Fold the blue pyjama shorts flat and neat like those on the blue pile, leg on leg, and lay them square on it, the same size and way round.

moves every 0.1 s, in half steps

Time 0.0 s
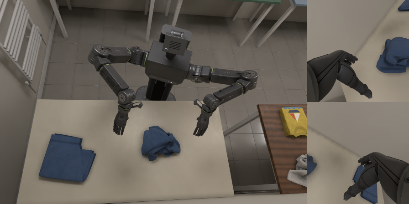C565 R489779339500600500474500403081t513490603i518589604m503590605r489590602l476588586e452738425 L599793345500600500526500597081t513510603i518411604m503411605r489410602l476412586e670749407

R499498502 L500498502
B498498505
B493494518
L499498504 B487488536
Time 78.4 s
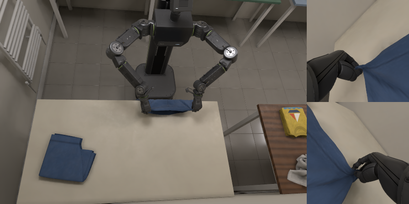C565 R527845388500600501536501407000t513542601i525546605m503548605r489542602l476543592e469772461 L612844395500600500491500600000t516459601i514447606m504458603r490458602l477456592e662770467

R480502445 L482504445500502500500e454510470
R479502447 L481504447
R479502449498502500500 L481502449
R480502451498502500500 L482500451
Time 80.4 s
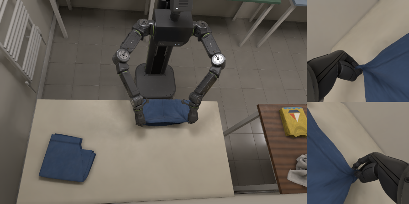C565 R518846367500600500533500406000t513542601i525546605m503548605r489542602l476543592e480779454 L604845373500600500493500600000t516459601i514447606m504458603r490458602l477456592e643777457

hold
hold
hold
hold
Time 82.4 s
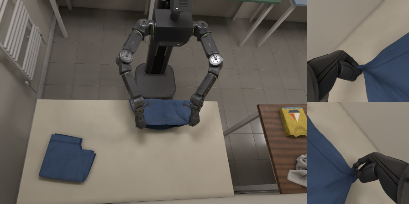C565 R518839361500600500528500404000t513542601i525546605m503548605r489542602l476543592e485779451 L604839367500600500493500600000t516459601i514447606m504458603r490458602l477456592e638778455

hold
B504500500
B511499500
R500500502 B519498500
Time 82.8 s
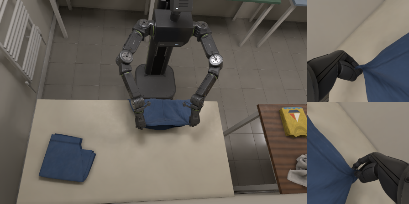C565 R518839359500600500528500404000t513542601i525546605m503548605r489542602l476543592e485779450 L604839365500600499493501600000t516459601i514447606m504458603r490458602l477456592e638778454

B527498500
B534497500
B540497499
B545496499
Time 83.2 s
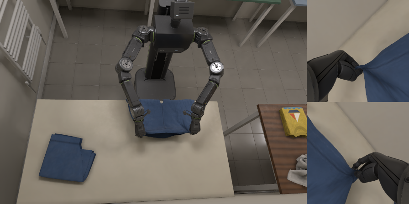C565 R518840343500600500527500404000t513542601i525546605m503548605r489542602l476543592e485779436 L603839349500600500493500600000t516459601i514447606m504458603r490458602l477456592e637778440

B549496500
Rt503522486 B552496500
B553496500
B554495499
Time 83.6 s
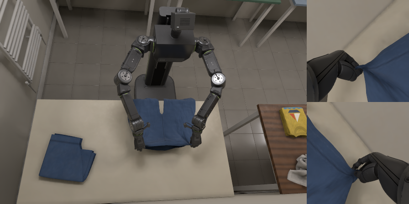C565 R518840324500600500527500404000t513542601i525546605m503548605r489542602l476543592e485779415 L603839330500600500493500600000t516459601i514447606m504458603r490458602l477456592e637778419

B553495500
B551496499
B548496500
B544496500
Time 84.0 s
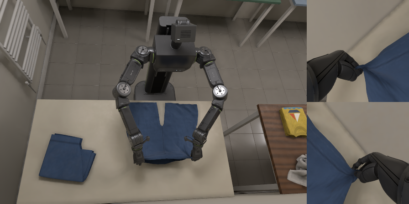C565 R517840303500600500527500404000t513542601i525546605m503548605r489541602l476543592e484778394 L602839308500600500493500600000t516459601i514447606m504458603r490458602l477456592e637778397

B538497500
B531498499
B524498499
B517498500
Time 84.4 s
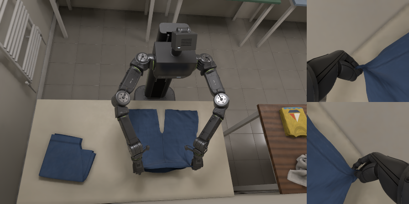C565 R517840288500600500527500404000t513542601i525546605m503548605r489541602l476543592e483778380 L602839294500600500493500600000t516459601i514447606m504458603r490458602l477456592e637777383

B509499500
hold
hold
hold
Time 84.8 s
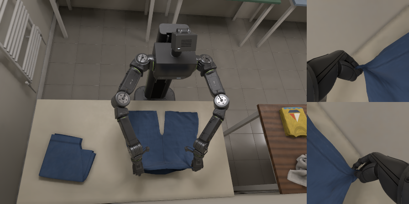C565 R517839287500600500527500404000t513542601i525546605m503548605r489541602l476543592e483778378 L602839293500600500493500600000t516459601i514447606m504458603r490458602l477456592e637777381

hold
hold
hold
hold
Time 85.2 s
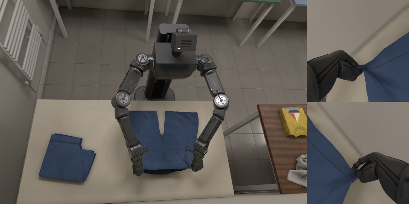C565 R517840287500600500527500404000t513542601i525546605m503548605r489541602l476543592e484779378 L602839292500600500493500600000t516459601i514447606m504458603r490458602l477456592e637778381

hold
R502506500500502500500 L502506501500504500500
R503518495500504500500 L503516495500508500500
R502530489500506500500 L502528491500512500500
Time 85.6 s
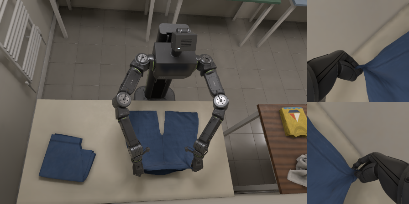C565 R517841286500600500526500403000t513542601i525546605m503548605r489541602l476543592e485779377 L602841292500600500496500600000t516459601i514447606m504458603r490458602l477456592e636779381

R501536487500508500500 L503536489500516500500
R501540485500508500500 L505542488500518500500
R501542485498510500500 L505544486500520500500
R503544485498508500500 L505548486498518500500
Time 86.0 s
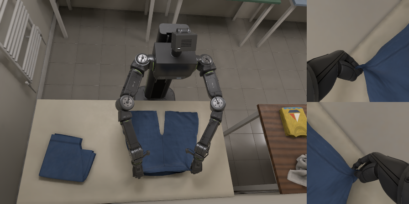C565 R517848283500600500521500402000t513542601i525546605m503548605r489541602l476543592e489784375 L602848289500600500506500600000t516458601i514447606m504458603r490458602l477456592e634785380

R501544487498508500500 L503546489498516500500
R502538489500506500500 L504542491498512500500
R501532494 L502536493500510500500
R500520498 L503524497
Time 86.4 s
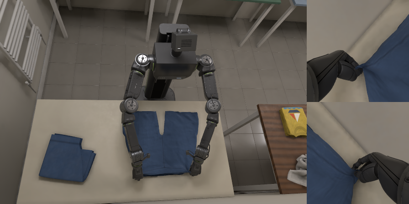C565 R517855281500600500518500402000t513542601i525546605m503548605r489541602l476543592e495790374 L603854287500600500513500599000t516458601i514447606m504458603r490458602l477456592e629792380

R500508502498502500500
R499502504
hold
hold
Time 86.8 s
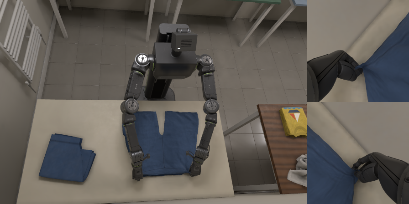C565 R517856280500600500517500402000t513542601i525546605m503548605r489541602l476543592e497791374 L603856286500600500514500599000t516458601i514447606m504458603r490458602l477456592e626794380

hold
Rt503519489i491487494m501492496r500501500l500501500 Lt500482489i503521492m500503498r500499500
Rt501506497i492493497m501497498r500505501l500505500 Lt498494497i503514495m500498500r500496500l500496500
Rt500490503i495501500m501502500r500507500l500508500 Lt496509502i502505498m499492501r500491500l499492500
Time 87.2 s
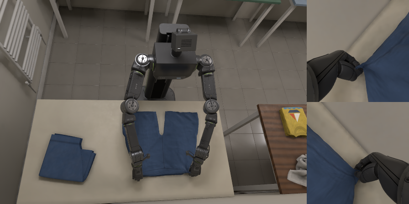C565 R517856280500600500517500402000t512542601i519549606m503548605r489543602l476544592e497791374 L603856286500600500514500599000t518459601i517447606m504458603r490457602l477455592e626794380

Rt500484503i499503499m501504500r501507500l500509500 Lt495515504i500501499m499490502r500491500l500492500
Rt501483503i499503499m501504500r500507500 Lt494516504i501501499m499490502
Rt501486502i499504500m500503500r500505500l500504500 Lt496513503l501496500
Rt500495501i499502500m500501500 Lt498505500m500498500
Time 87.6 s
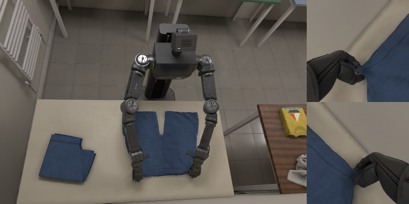C565 R517856280500600500517500402016t513524604i518553605m504553605r489552602l476553592e496791374 L603856286500600500514500599016t512476605i518448605m503446605r490448602l477447592e626794380

Rt500500501 Lt500500499m500501500
Rt500497500i500506500m500506500r500507500l500507500 Lt501502499i500495500m500496500r500495500l500494500
Rt500496499 Lt501505500i500494500m500495500r500493500l500493500
Rt500495499
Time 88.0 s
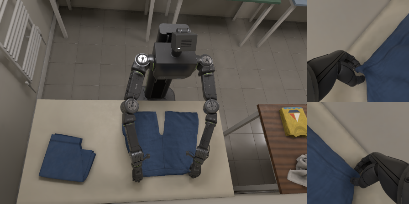C565 R517856280500600500517500402023t513522604i517558605m504557605r489558602l476559592e496791374 L603856286500600500514500599023t512478604i518443605m503443605r490443602l477441592e626794380

Lt500503500
Rt500499500 Lt500501500
hold
hold
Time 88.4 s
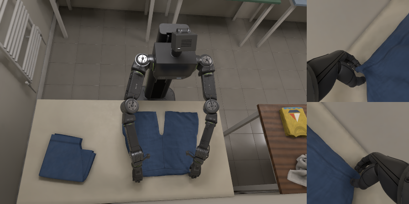C565 R517856280500600500517500402026t513520604i518559605m504559605r489559602l476560592e496791374 L603856286500600500514500599026t512480604i518442605m503442605r490441602l477439592e626794380

hold
hold
hold
hold
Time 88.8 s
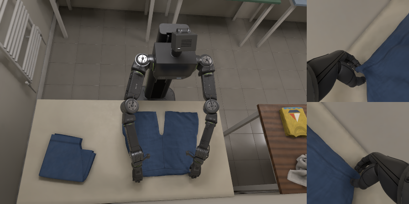C565 R517856280500600500517500402026t513520604i518559605m504559605r489559602l476560592e496791374 L603856286500600500514500599026t512480604i518442605m503442605r490441602l477439592e626794380

hold
hold
R501496506
R504496507 L502496508
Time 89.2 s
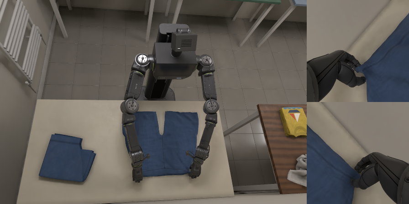C565 R517856280500600500517500402026t513520604i518559605m504559605r489559602l476560592e496791374 L603856286500600500514500599026t512480604i518442605m503442605r490441602l477439592e626794380

L502496510
hold
hold
L501498506
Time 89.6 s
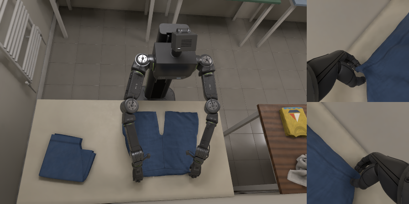C565 R517855281500600500517500402026t513520604i518559605m504559605r489559602l476560592e496791374 L603855287500600500514500599026t512480604i518442605m503442605r490441602l477439592e628793380

hold
hold
R499478504t500498500i500502500m500503500r500502500l501503500 L505480505t500502500i500497500m500497500r500498500l500498500
R497458503t500497500i500503500r500503500l501504500 L511460503t500503500r500497500l500497500
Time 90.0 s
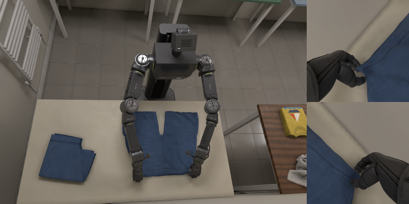C565 R517854280500600500517500402028t513519604i518560605m503560605r489560602l477562592e496791374 L603854287500600500514500599028t512481604i518440605m503440605r490440602l477438592e628793380

R493434504t500496500i500504500m500504500r500504500l500504500 L514436505t500504500i500496500m500496500r500496500l500496500
R488420509 L514422509
R483412516t500496500i500504500m500504500r500504500l500504500 L516414517t500504500i500496500m500496500r500496500l500496500e542440504
R477410524i500502500m500502500l500502500 L517410527t500502500i500498500m500498500r500498500l500498500e552434512
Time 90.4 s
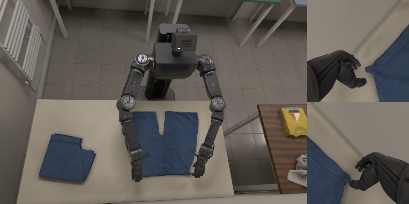C565 R515842281500600499517499402036t513515604i518564605m503564605r489564602l477566592e491783375 L606842287500600500514500599036t512485604i518436605m503436605r490436602l477434592e634786380

R473412533t500495500i500504500m500505500r500505500l500504500 L517410537t500505500i500495500m500495500r500496500l500496499
R471416540i500503500m500503500l500503500 L517416545
R471426542 L516426548r500497500
R475440539 L515440544
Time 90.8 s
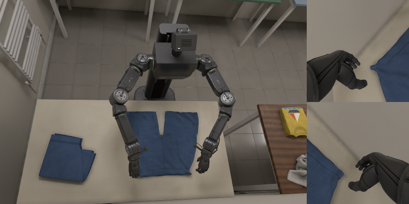C565 R510829287500600499517499402043t512511604i518567605m503567605r489568602l477570592e481774379 L608829294500600500514500599044t512489604i518432605m503432605r490432602l477431591e645775384

R482462529 L510460531
hold
hold
hold
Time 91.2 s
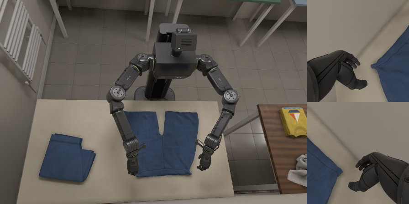C565 R508825289500600500517499402043t512511604i518567605m503567605r489568602l477570592e476771382 L609825297500600500514500599044t512489604i518432605m503432605r490432602l477431591e649772386

hold
hold
hold
hold
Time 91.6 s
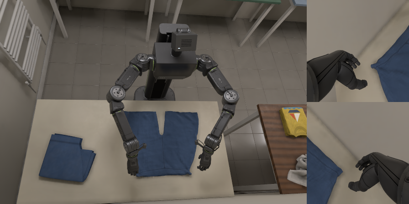C565 R508825289500600500517500402043t512511604i518567605m503567605r489568602l477570592e476771382 L609825297500600500514500599044t512489604i518432605m503432605r490432602l477431591e649772386

L502500500
R500500502
hold
R500498502
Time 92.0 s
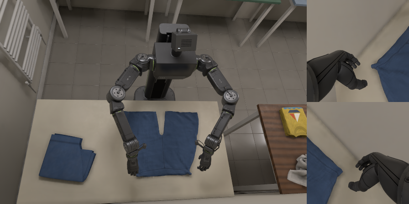C565 R508826289500600500517500402043t512511604i518567605m503567605r489568602l477570592e476771382 L609826296500600500514500599044t512489604i518432605m503432605r490432602l477431591e649772385

hold
hold
R503498503
R511498503500502492500
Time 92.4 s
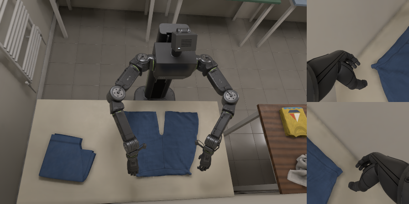C565 R508825289500600500517500402043t512511604i518567605m503567605r489568602l477570592e476771382 L609826296500600500514500599044t512489604i518432605m503432605r490432602l477431591e649772385

R528496504501508477500e507502494
R546492503502514458500e504502499
R565484505506524439500e501508498
R581472505509532420500e498514499
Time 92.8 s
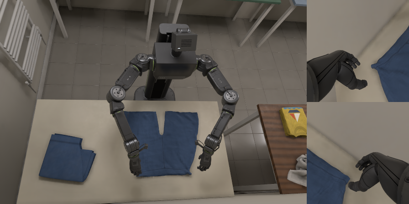C565 R517824289524597501508499400043t512511604i518567605m503567605r489568602l477570592e476771382 L609826296500600500514500599044t512489604i518432605m503432605r490432602l477431591e649772385

R593458502515540400500e493522504
R594438498518550380500e490524500
R586418491527560364500e485528506
R566398482537568349500e485526506
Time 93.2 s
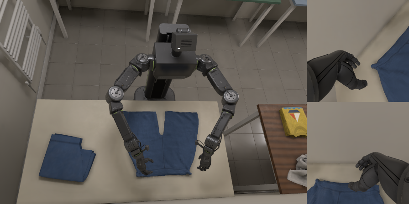C565 R532815289573568497486510402044t513511604i518567605m503567605r489568602l477570592e474774383 L609826296500600500514500599044t512489604i518432605m503432605r490432602l477431591e649772385

R539386472549574336500e485532506
R501384463560578325500e485532506
R461398456571582318500
R423424453582584311500
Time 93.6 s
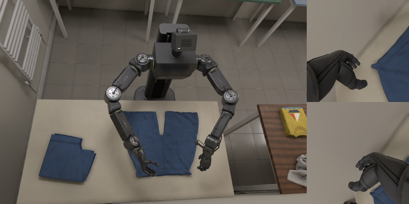C565 R535792281589478460483566427044t513511604i518567605m503567605r489568602l477570592e471777384 L609826296500600500514500599044t512489604i518432605m503432605r490432602l477431591e649772385

R392460454589586308500
R378504466595586306500e481532513
R376550483600584309500e480532517
R390590506605584316500e482530512
